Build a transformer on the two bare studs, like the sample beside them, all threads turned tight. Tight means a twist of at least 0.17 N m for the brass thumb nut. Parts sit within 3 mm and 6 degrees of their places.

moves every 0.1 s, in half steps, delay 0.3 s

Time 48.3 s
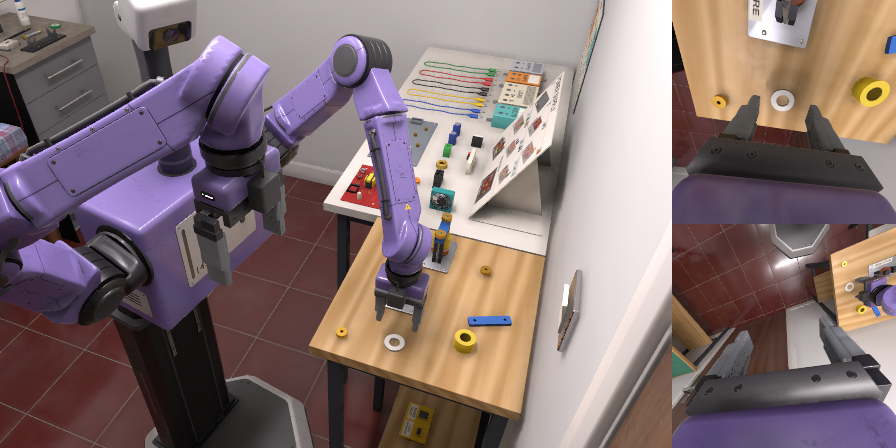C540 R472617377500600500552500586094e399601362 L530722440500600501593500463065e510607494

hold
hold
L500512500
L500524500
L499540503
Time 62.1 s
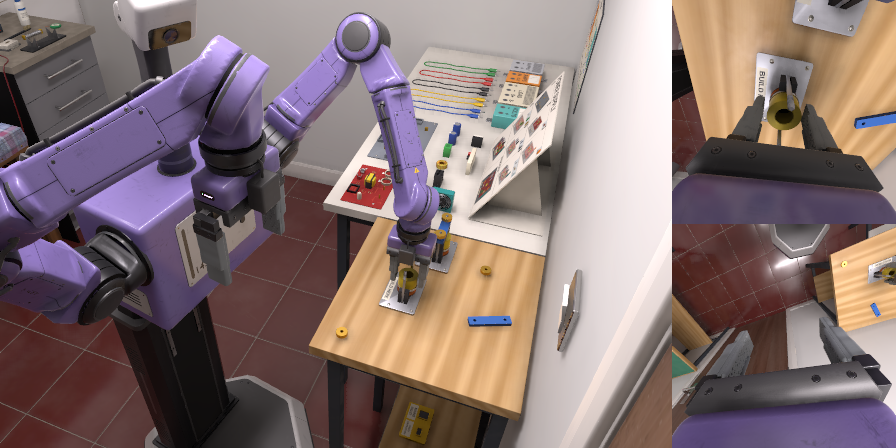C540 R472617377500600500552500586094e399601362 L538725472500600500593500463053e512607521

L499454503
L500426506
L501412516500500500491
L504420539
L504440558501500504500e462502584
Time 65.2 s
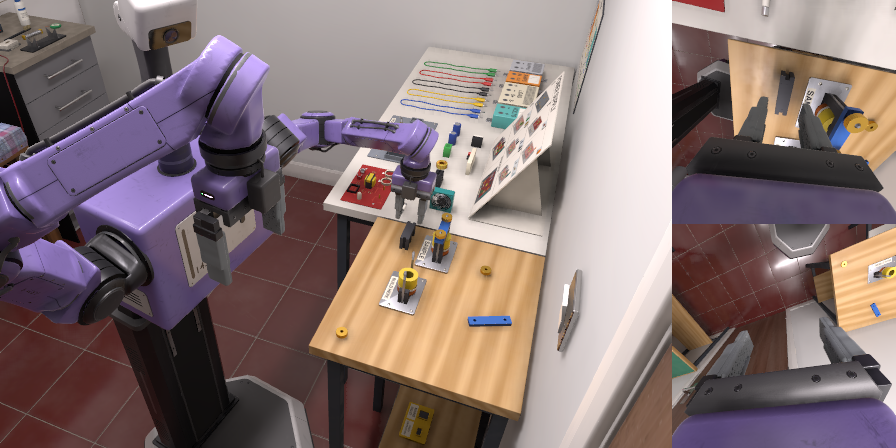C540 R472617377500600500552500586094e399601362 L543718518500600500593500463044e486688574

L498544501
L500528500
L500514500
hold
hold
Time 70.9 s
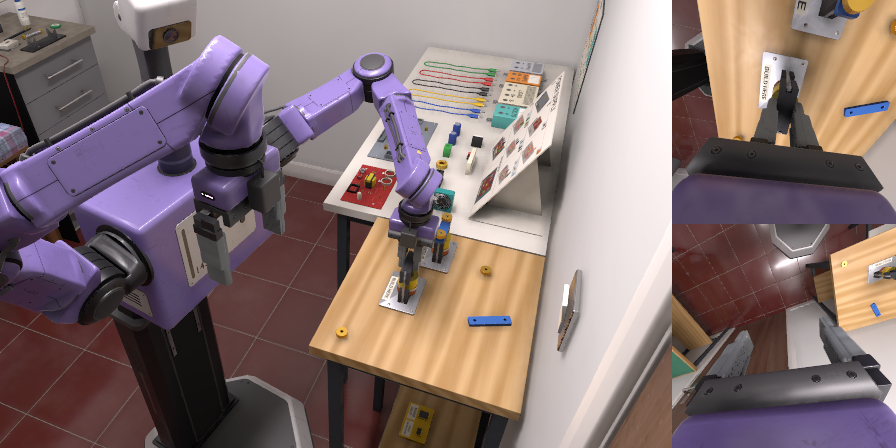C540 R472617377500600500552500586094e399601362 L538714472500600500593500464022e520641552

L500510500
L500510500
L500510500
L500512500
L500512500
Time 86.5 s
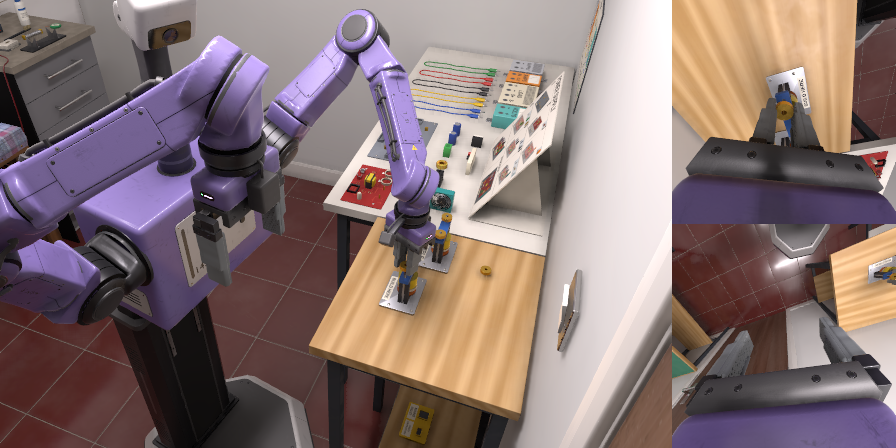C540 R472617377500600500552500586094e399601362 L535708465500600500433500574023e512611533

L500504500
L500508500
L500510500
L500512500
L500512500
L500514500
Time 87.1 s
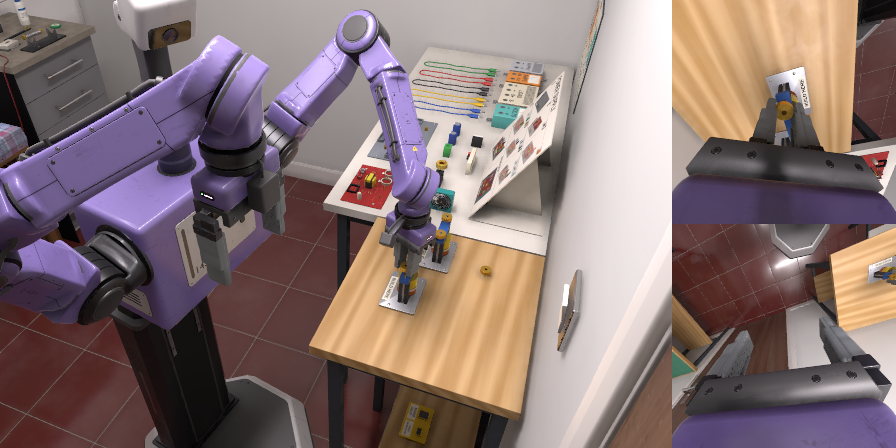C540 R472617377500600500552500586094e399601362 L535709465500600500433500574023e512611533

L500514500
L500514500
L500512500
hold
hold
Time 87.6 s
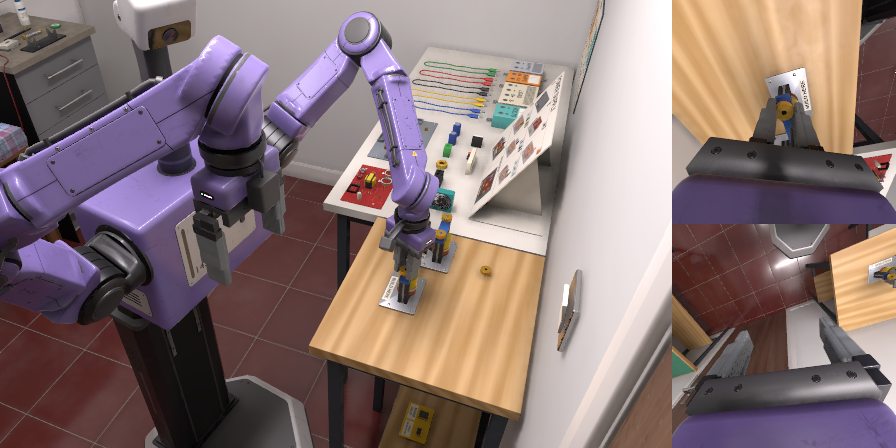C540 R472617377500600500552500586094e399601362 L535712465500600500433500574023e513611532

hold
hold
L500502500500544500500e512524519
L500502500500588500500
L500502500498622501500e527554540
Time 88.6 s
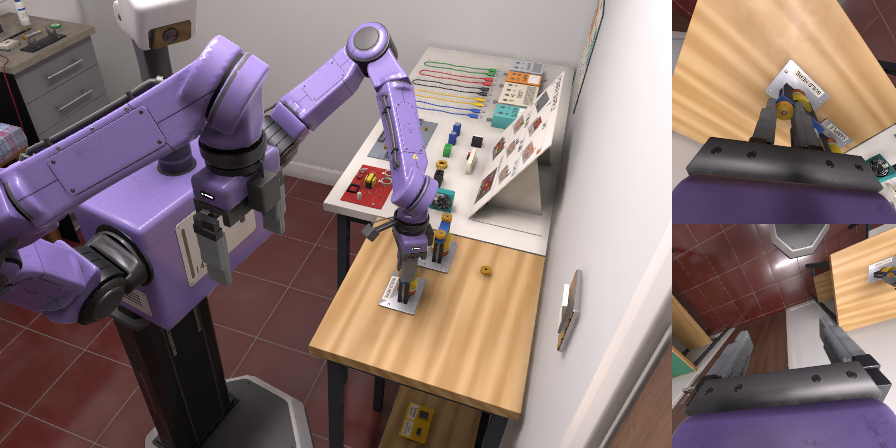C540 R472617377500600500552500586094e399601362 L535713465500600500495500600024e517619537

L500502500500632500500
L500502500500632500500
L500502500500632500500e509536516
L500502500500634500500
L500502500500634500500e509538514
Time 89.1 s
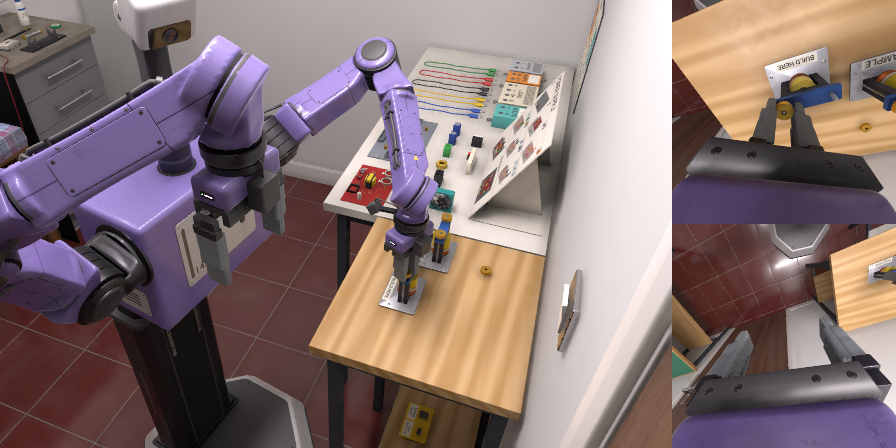C540 R472617377500600500552500586094e399601362 L535713464500600500581500559023e521629542

L500502500500634500500
L500502500500632500500
L500502500500632500500e506528511
L500502500500632500500
L500502500500632500500
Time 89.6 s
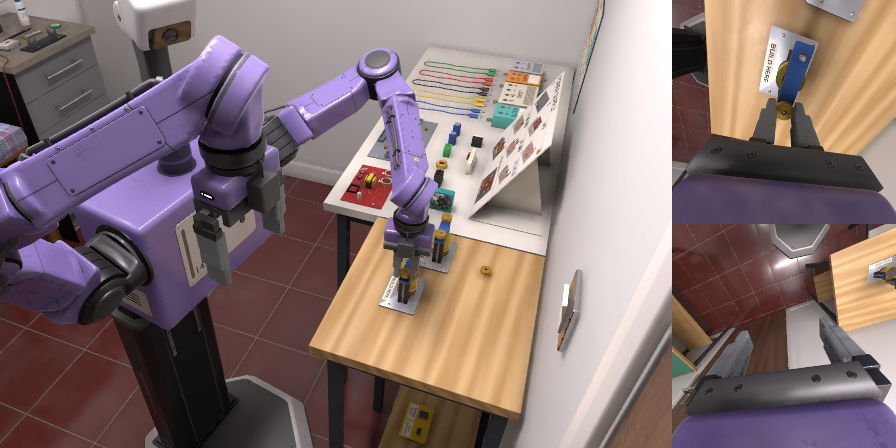C540 R472617377500600500552500586094e399601362 L535713464500600500593500464023e523636545

L500502500500632500500
L500502500500634500500e504526507
L501500502500634500500
L501500502500632500500
L500500500500632500500
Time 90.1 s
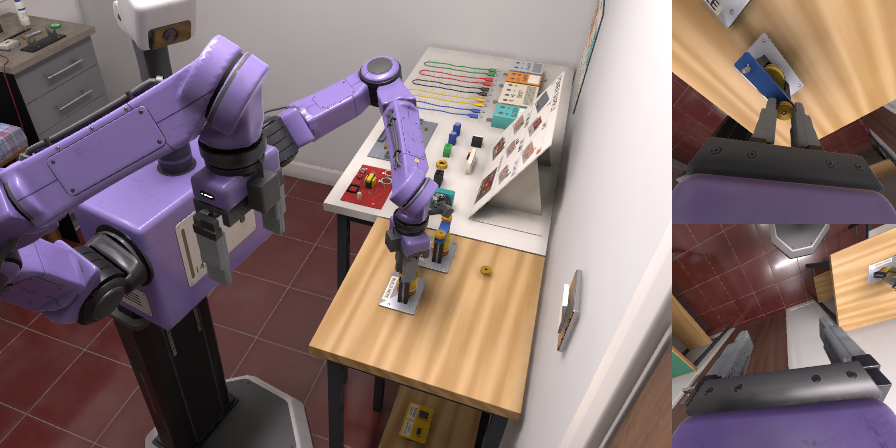C540 R472617377500600500552500586094e399601362 L535713465500600500532500405023e524641546

L500500500500632500500
L500500500500632500500e503520503
L500500500500628500500
L500500500500610500500
L500500500500586500500
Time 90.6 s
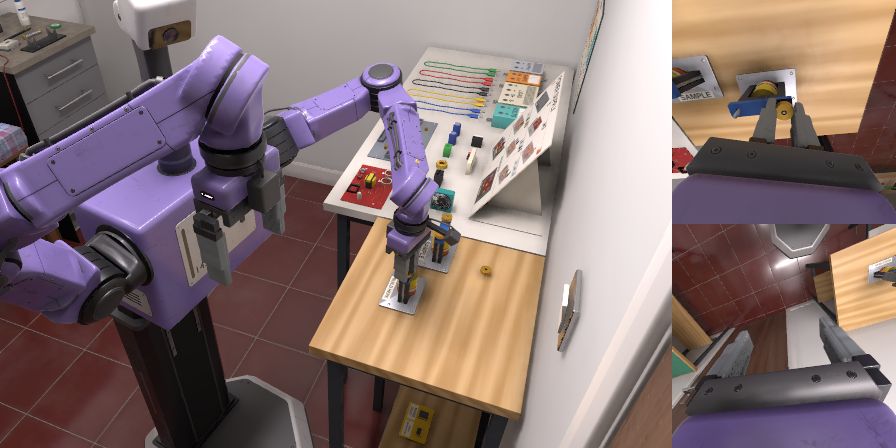C540 R472617377500600500552500586094e399601362 L535713465500600500430500428023e525645547

L500500500500550500500
hold
L500500500500506500500
hold
hold
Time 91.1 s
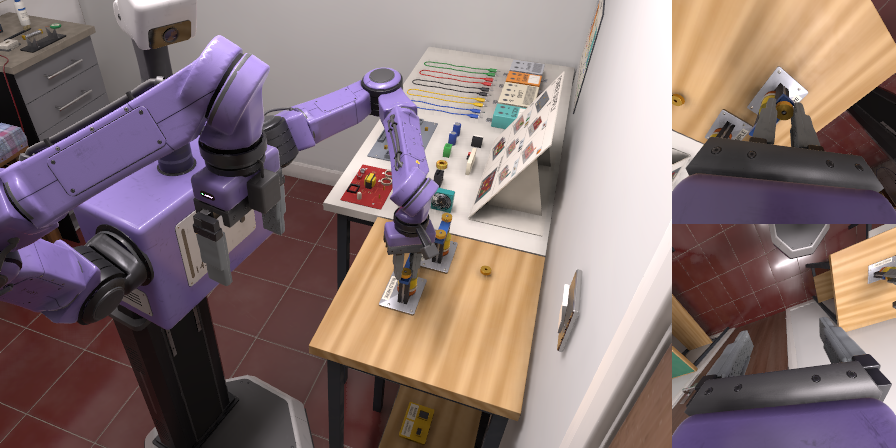C540 R472617377500600500552500586094e399601362 L535713465500600500401500486023e525648547

L500500500500500500510
hold
hold
hold
L500500500500492500500
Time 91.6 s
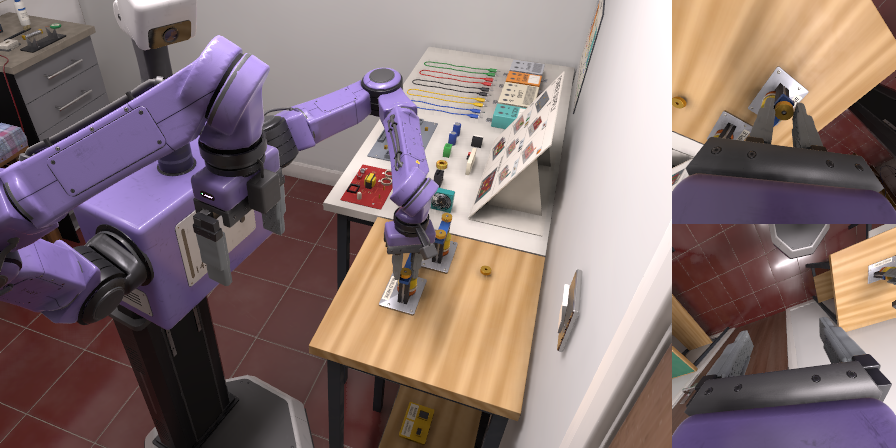C540 R472617377500600500552500586094e399601362 L535713465500600500401500489034e525648547

L500500500500454500500
L500500500500408500500e498492501
L500500500500374500500
L500500500500364500500
L500500500500362500500e497484499
L500500500500360500500
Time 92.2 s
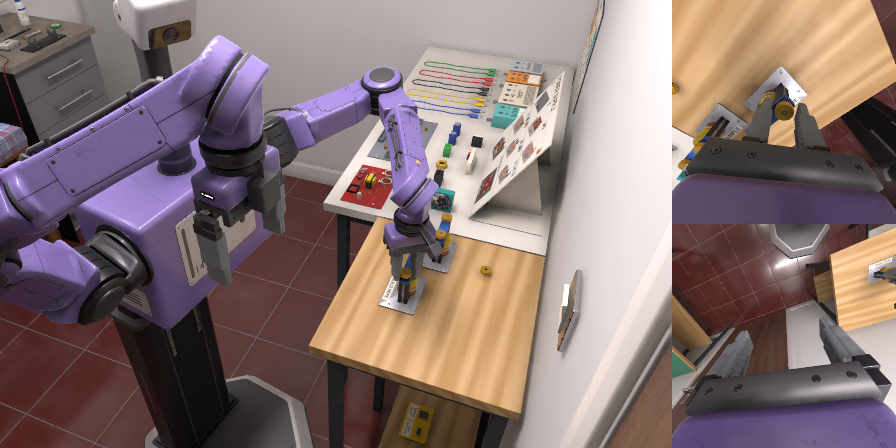C540 R472617377500600500552500586094e399601362 L535713465500600500406500467033e525647547

L500500500500360500500
L500498500500360500500e498480492
L500500500500360500500
L498500501500360500500
L500500500500360500500e497478490
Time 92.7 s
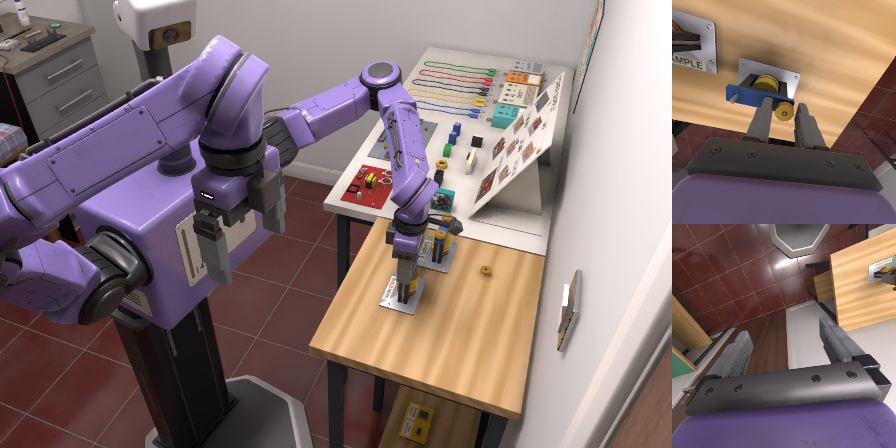C540 R472617377500600500552500586094e399601362 L535713465500600500470499405033e524644547

L500498500500360500500
L500500500501360502500
L500500500501360502500e495474491
L500500500501360502500
L500500500500362500500e493474492
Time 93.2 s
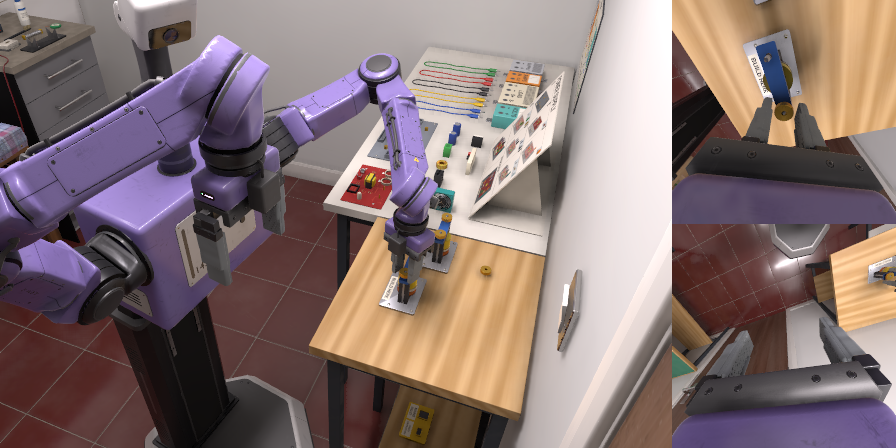C540 R472617377500600500552500586094e399601362 L535713465500600500575499434033e523639546

L500498500500362500500
L498498501500360500500e491468486
L500498500500360500500
L500500500500360500500e488460483
L500500500500360500500
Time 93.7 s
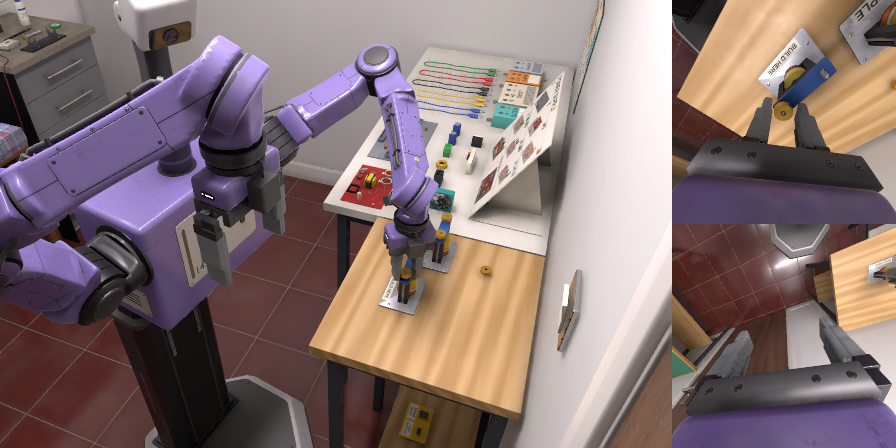C540 R472617377500600500552500586094e399601362 L535713465500600500595500532033e522632544

L500500500500360500500e484456476
L500500500500360500500
L500500500500366500500e480454471
L500498500500384500500
L500498500500410500500
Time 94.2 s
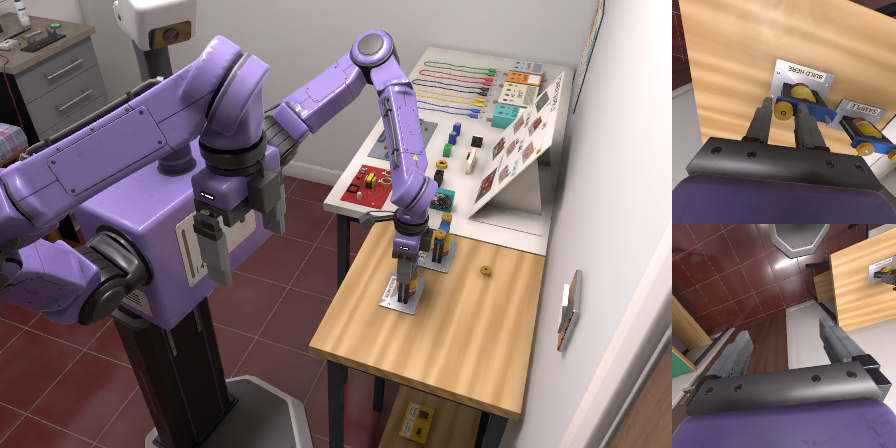C540 R472617377500600500552500586094e399601362 L535713465500600500530500596033e519623539

L500500500500446500500e489480487
L500500500
hold
L500500500500500500467
hold
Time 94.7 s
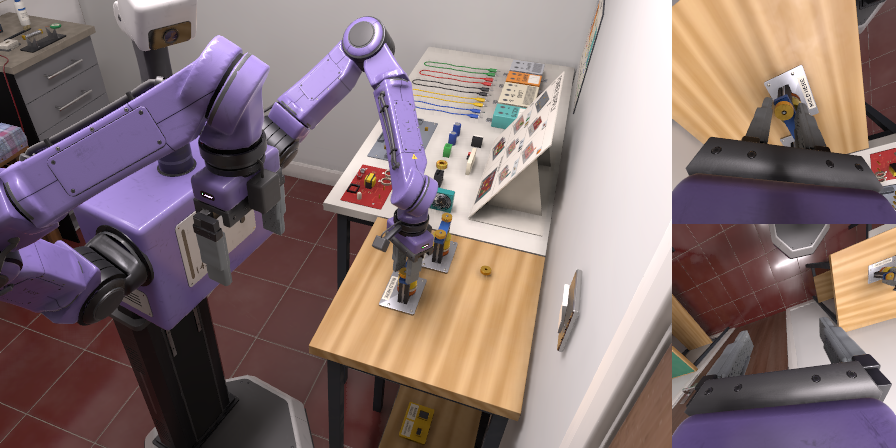C540 R472617377500600500552500586094e399601362 L535713465500600500443500582033e515614533

hold
hold
L500500500500508500500
L500500500500548500500
L500500500500592500500e519538527
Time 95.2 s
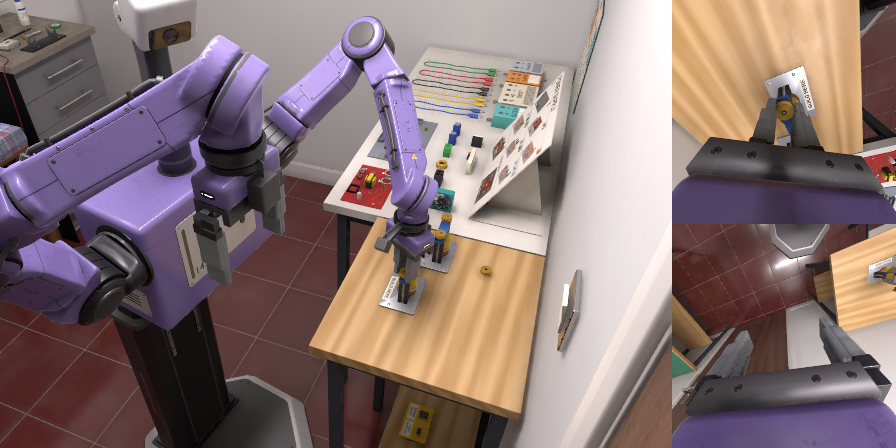C540 R472617377500600500552500586094e399601363 L535713465500600500440500580023e515614533

L498500501500626500500
L498500501500636500500e524556536
L498500501500640500500
L498500501500640500500e519552527
L498500501500640500500
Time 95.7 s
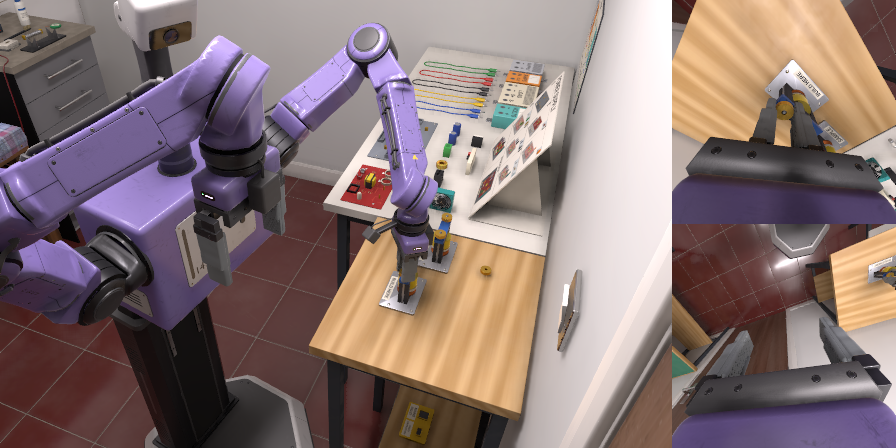C540 R472617377500600500552500586094e399601362 L535713465500600500479500598023e517619537

L498500501500638500500e514544519
L498500501500638500500
L499500503500640500500e509540516
L499500503500640500500
L501500502500640500500e507536510
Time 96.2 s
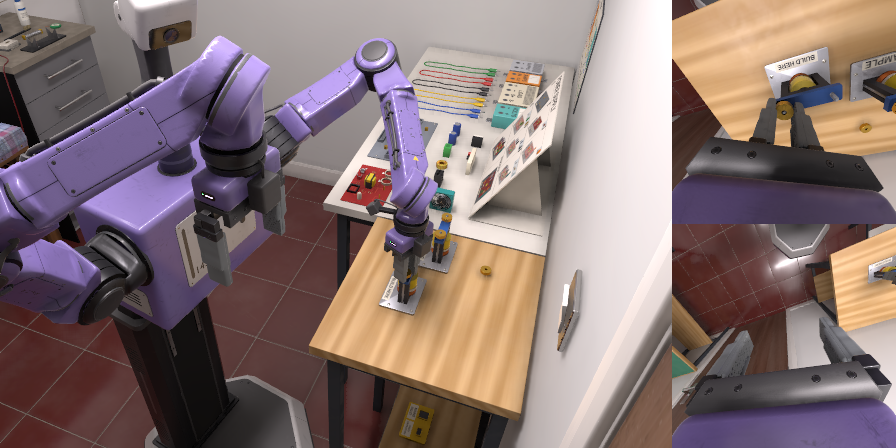C540 R472617377500600500552500586094e399601362 L535713464500600500581500559023e521629542

L501500502500640500500
L501500502500640500500
L501500502502640499500e506526506
L501500502502640499500
L501500502500640500500
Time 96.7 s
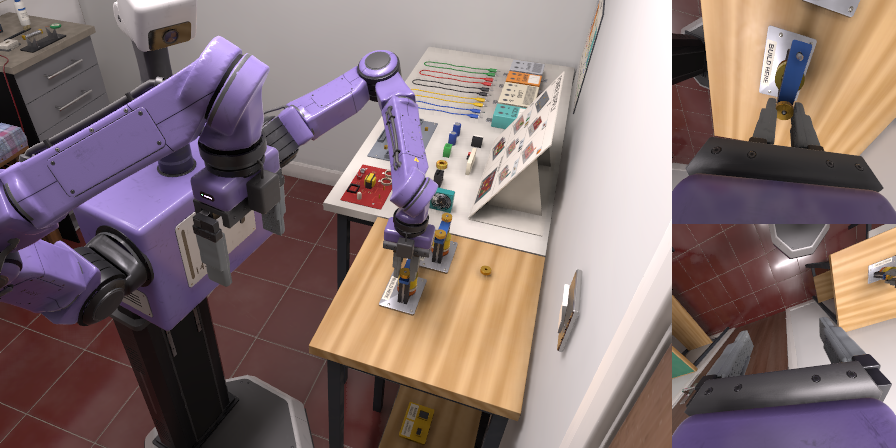C540 R472617377500600500552500586094e399601362 L535713464500600499591500459023e523637545

L501500502500640500500
L503500501500640500500e505524503
L503500501499640498500
L502500499499638498500
L502500499499638498500
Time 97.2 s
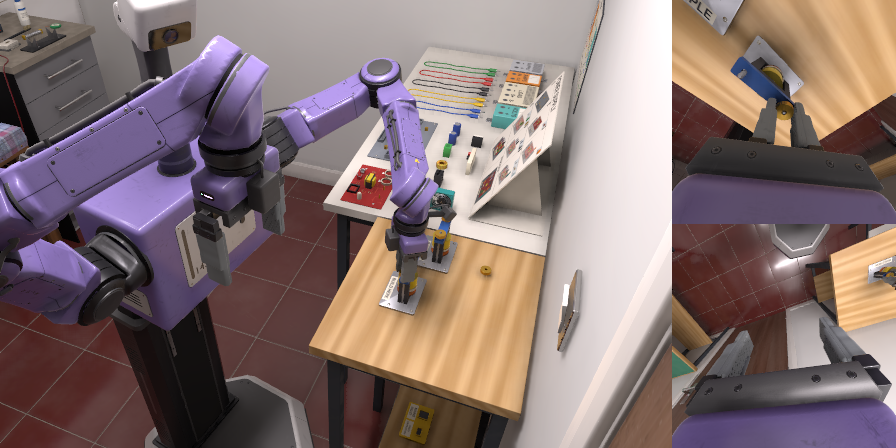C540 R472617377500600500552500586094e399601363 L535713465500600500510500401023e524642546

L502500499500640500500
L502500499500636500500e503518501
L502500499500618500500
L502500499500590500500
L500500500500554500500
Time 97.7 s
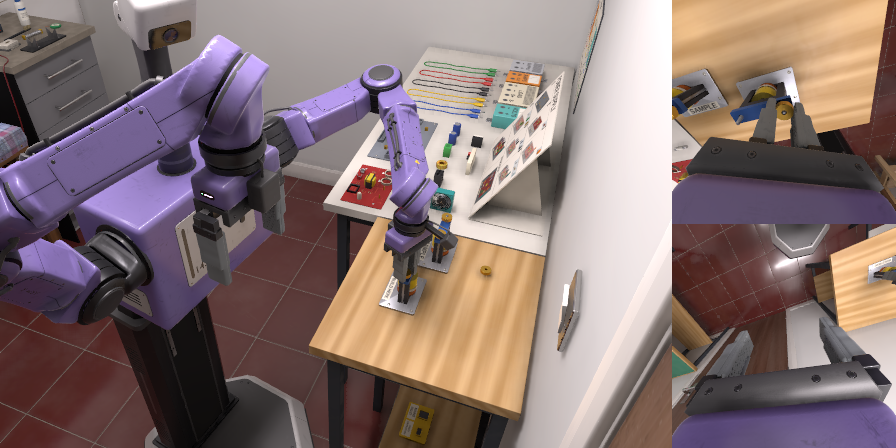C540 R472617377500600500552500586094e399601362 L535713465500600500419500441023e525646547

hold
hold
hold
L499500498500500500510
hold
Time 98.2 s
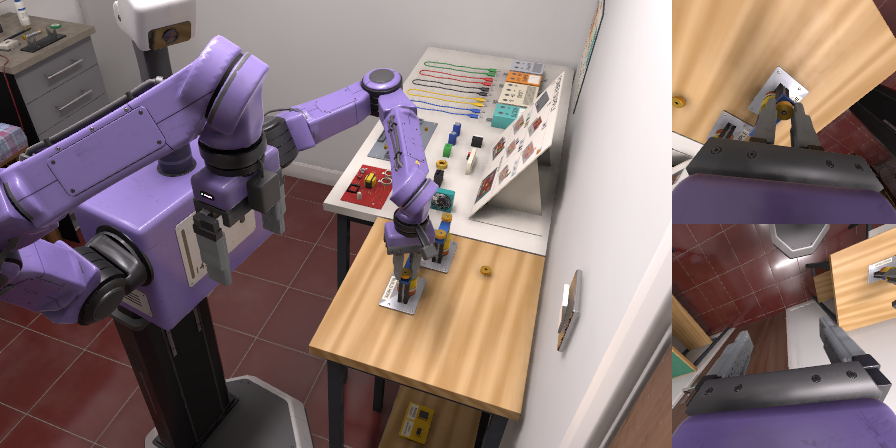C540 R472617377500600500552500586094e399601362 L535713465500600500401500489023e525648547

hold
L500500500
L500500500500492500500
L500500500500454500500
L500500500500408500500e499494503
L500500500500376500500
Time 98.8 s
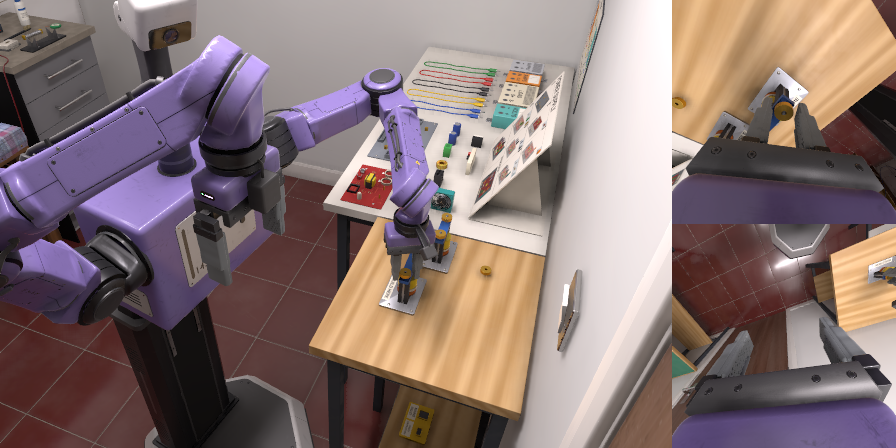C540 R472617377500600500552500586094e399601362 L535713465500600500401500489033e525648547

L500500500500364500500
L500498500500362500500
L500498500500360500500e497484499
L500498500500360500500
L500500500500360500500
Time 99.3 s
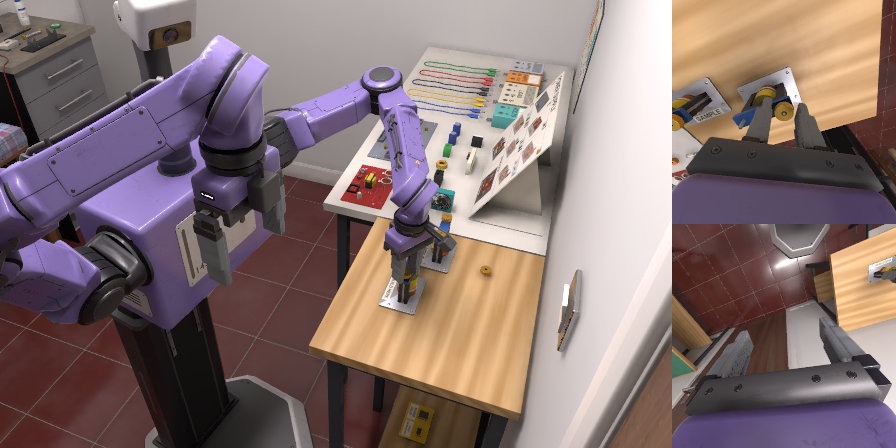C540 R472617377500600500552500586094e399601362 L535713465500600500420500440033e525646547

L500500500500360500500
L500500500500360500500e496480495
L500500500500360500500
L500500500500360500500
L500500500500360500500e496476493
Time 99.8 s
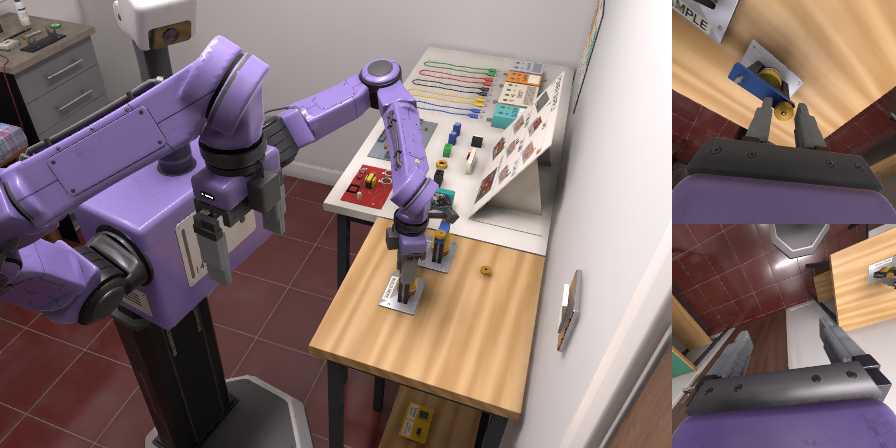C540 R472617377500600500552500586094e399601362 L535713465500600499522499402033e524642546

L500500500501360502500
L498500501501360502500
L500498500500360500500e494472489
L500498500500360500500
L500498500500360500500
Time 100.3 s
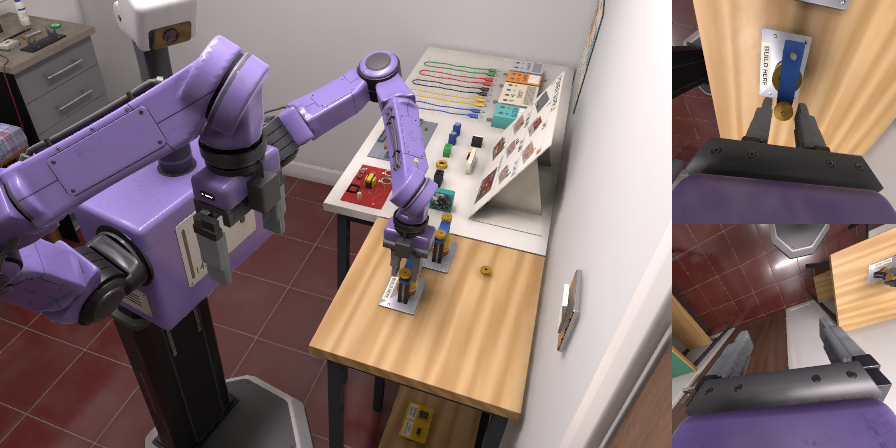C540 R472617377500600500552500586094e399601362 L535713465500600500595500470033e523637545

L500500500500360500500e489462487
L500500500500362500500
L498500501500362500500
L500500500500360500500e484454478
L500500500500360500500
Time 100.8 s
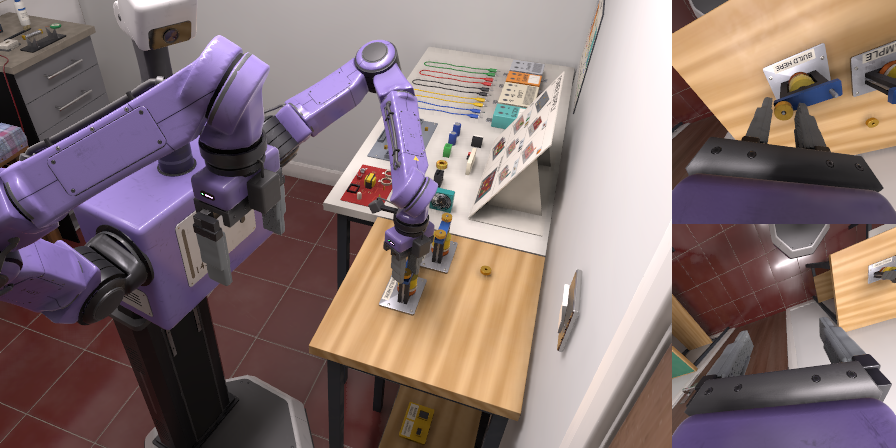C540 R472617377500600500552500586094e399601362 L535713465500600500580500560033e521629542

L500500500498364501500e481456474
L500498500498384501500
L500498500500410500500e483468480
L500500500500446500500
L500500500
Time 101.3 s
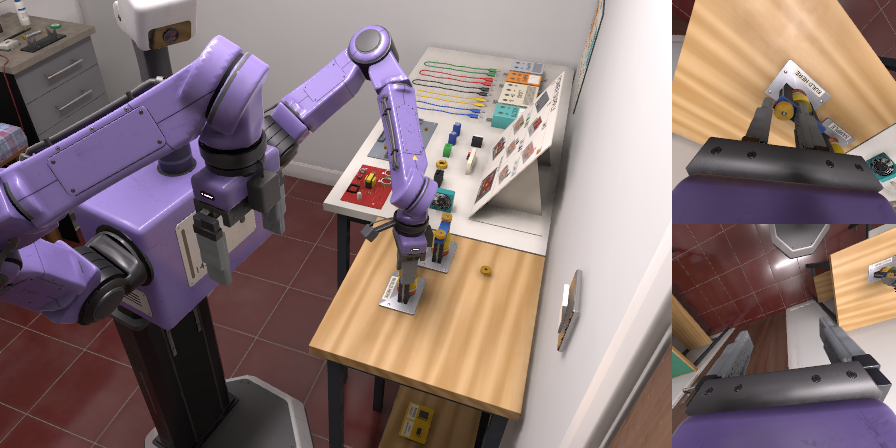C540 R472617377500600500552500586094e399601362 L535713465500600500478500598033e518620537

hold
L500500500500500500467
hold
L500500500
hold
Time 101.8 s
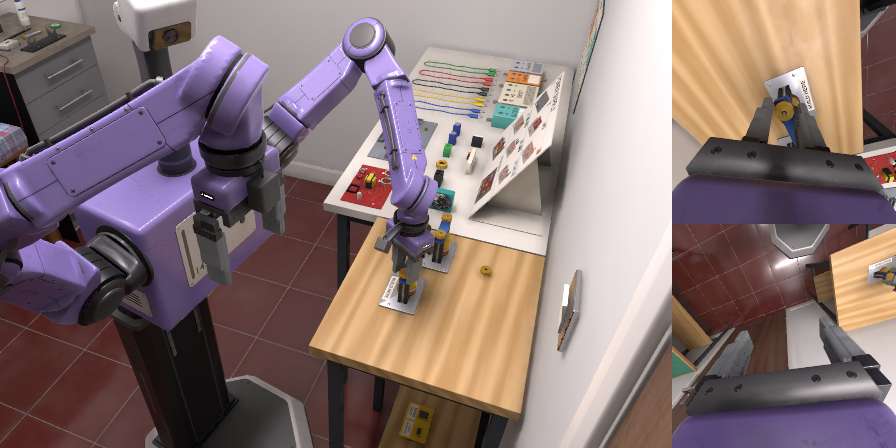C540 R472617377500600500552500586094e399601363 L535713465500600500440500580033e516615534

L500500500500508500500
L500500500500548500500
L500500500500592500500e519536526
L500500500500626500500
L500500500500636500500e523554533
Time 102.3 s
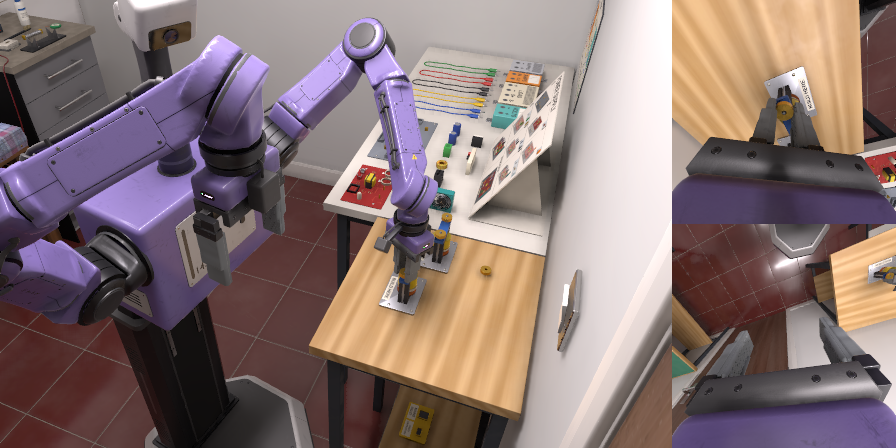C540 R472617377500600500552500586094e399601363 L535713465500600500442500582023e516615534

L500500500500640500500
L500500500500640500500e517550528
L500500500500640500500
L500500500500640500500e514544519
L500500500500640500500
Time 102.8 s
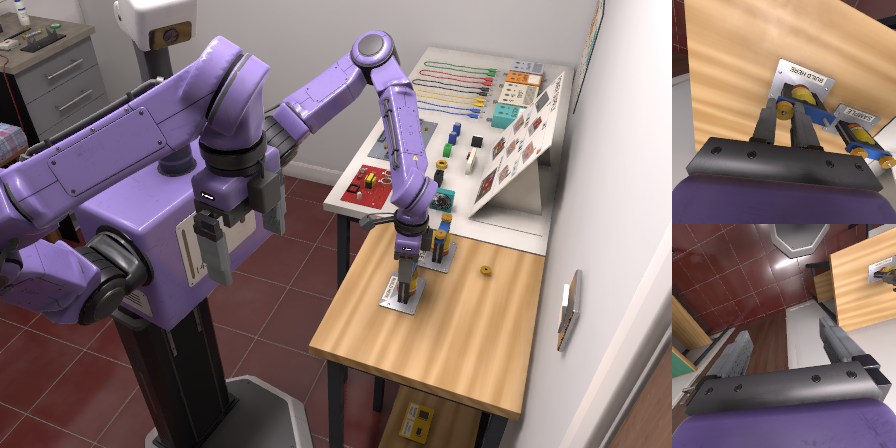C540 R472617377500600500552500586094e399601362 L535713465500600500531500595023e520624540

L500500500500640500500
L500500500500638500500e508534512
L501500502500638500500
L501500502500640500500
L501500502500640500500e506530506
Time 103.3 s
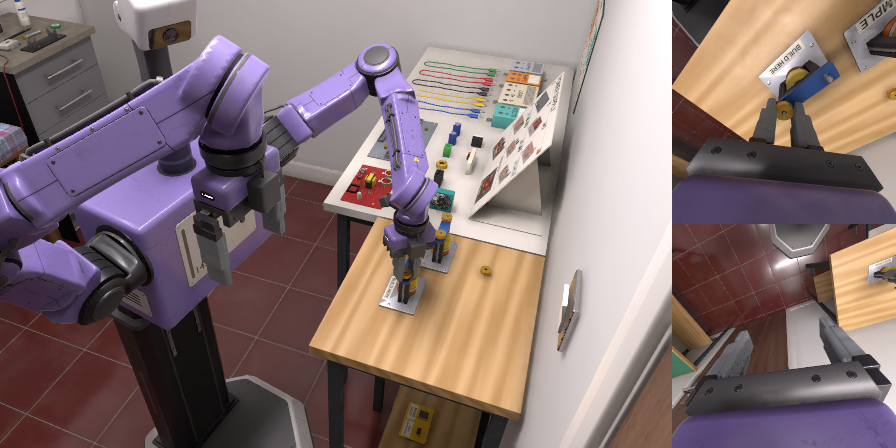C540 R472617377500600500552500586094e399601362 L535713464500600500598500521023e522633544

L501500502500640500500
L501500502500640500500
L501500502500640500500
L500500500500640500500e504526507
L500500500500640500500
